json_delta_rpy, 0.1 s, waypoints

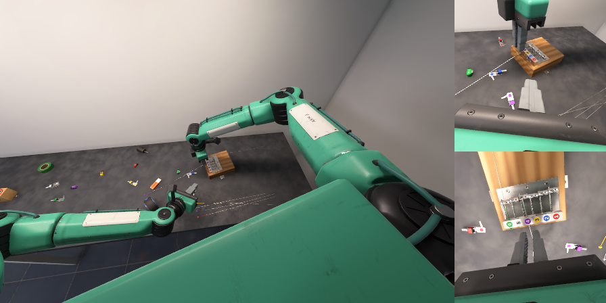R 602 -83 83, 0 -3 -100, -100 1 0, 10. L 460 -6 114, 65 -60 -47, -68 -73 0, 0. Base. Head -22 51. Camera 127 -28 750, 57 -24 -78, -38 -93 0

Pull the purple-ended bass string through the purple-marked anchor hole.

{"right": {"position": {"x": -1.1, "y": -19.4, "z": 7.5}, "rotation": {"roll": 12.8, "pitch": 0.1, "yaw": 0.0}}, "left": {"position": {"x": 0.1, "y": -0.1, "z": -0.1}, "rotation": {"roll": -0.8, "pitch": 0.1, "yaw": -0.2}}, "base": {"forward": 0.1, "left": -0.7, "turn_left": 0.1}, "head": {"pan": 0.4, "tilt": -0.3}}
